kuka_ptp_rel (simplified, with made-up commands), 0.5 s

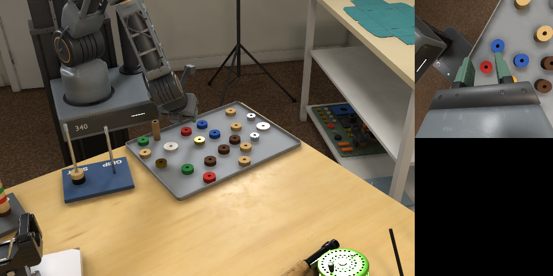R joints -26 29 123 44 57 29, 298 236 67, -51 40 -76, 61 79 1, 42. Torso joints 412. Base. Camera 1396 -92 729, -79 28 -55, 36 93 -4

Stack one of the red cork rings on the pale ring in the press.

PTP_REL {A1 -0.03, A2 6.22, A3 -0.85, A4 2.69, A5 -3.77, A6 -4.65}
